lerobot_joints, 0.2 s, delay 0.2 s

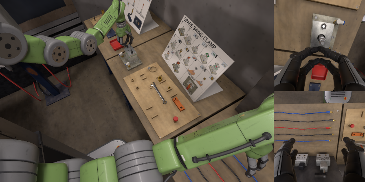R joints 14 10 72 32 116 152 12, 561 -320 270, 0 0 -100, 0 100 0, 126, tips 18 -74 147, 18 74 147, -18 74 147, -18 -74 147. L joints 35 39 9 47 141 117 113, 546 518 105, 0 0 -100, -99 -13 0, 0, tips 19 6 144, 18 -9 144, -18 -4 146, -18 6 145. Torso joints 804. Base. Camera 300 -316 817, 15 53 -83, 88 -46 -14
{"right_j1.pos": 14.3, "right_j2.pos": 10.1, "right_j3.pos": 72.4, "right_j4.pos": 32.0, "right_j5.pos": 116.2, "right_j6.pos": 152.3, "right_j7.pos": 11.9, "right_grip.pos": 100, "right_thumb_x.pos": 18.4, "right_thumb_y.pos": -73.8, "right_thumb_z.pos": 146.7, "right_index_x.pos": 18.4, "right_index_y.pos": 73.7, "right_index_z.pos": 146.7, "right_middle_x.pos": -18.4, "right_middle_y.pos": 73.7, "right_middle_z.pos": 146.7, "right_ring_x.pos": -18.4, "right_ring_y.pos": -73.7, "right_ring_z.pos": 146.7, "left_j1.pos": 34.8, "left_j2.pos": 39.4, "left_j3.pos": 9.1, "left_j4.pos": 46.7, "left_j5.pos": 141.3, "left_j6.pos": 116.8, "left_j7.pos": 113.5, "left_grip.pos": 0, "left_thumb_x.pos": 19.3, "left_thumb_y.pos": 6.0, "left_thumb_z.pos": 144.5, "left_index_x.pos": 18.4, "left_index_y.pos": -9.4, "left_index_z.pos": 144.4, "left_middle_x.pos": -18.4, "left_middle_y.pos": -3.6, "left_middle_z.pos": 145.7, "left_ring_x.pos": -18.4, "left_ring_y.pos": 6.0, "left_ring_z.pos": 145.4, "t1.pos": 804.2, "forward.pos": 0.0, "left.pos": 0.0, "turn_left.pos": 0.0}

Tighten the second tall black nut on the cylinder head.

{"right_j1.pos": 14.2, "right_j2.pos": 10.4, "right_j3.pos": 72.2, "right_j4.pos": 31.9, "right_j5.pos": 116.1, "right_j6.pos": 152.3, "right_j7.pos": 12.0, "right_grip.pos": 100, "right_thumb_x.pos": 18.4, "right_thumb_y.pos": -73.8, "right_thumb_z.pos": 146.7, "right_index_x.pos": 18.4, "right_index_y.pos": 73.6, "right_index_z.pos": 146.7, "right_middle_x.pos": -18.4, "right_middle_y.pos": 73.6, "right_middle_z.pos": 146.7, "right_ring_x.pos": -18.4, "right_ring_y.pos": -73.6, "right_ring_z.pos": 146.7, "left_j1.pos": 34.1, "left_j2.pos": 41.5, "left_j3.pos": 8.8, "left_j4.pos": 42.6, "left_j5.pos": 142.5, "left_j6.pos": 113.6, "left_j7.pos": 89.8, "left_grip.pos": 0, "left_thumb_x.pos": 18.1, "left_thumb_y.pos": -11.1, "left_thumb_z.pos": 134.7, "left_index_x.pos": 18.4, "left_index_y.pos": 16.9, "left_index_z.pos": 129.8, "left_middle_x.pos": -18.4, "left_middle_y.pos": 27.3, "left_middle_z.pos": 124.7, "left_ring_x.pos": -18.4, "left_ring_y.pos": -24.0, "left_ring_z.pos": 126.4, "t1.pos": 804.0, "forward.pos": -0.1, "left.pos": 0.1, "turn_left.pos": 0.0}
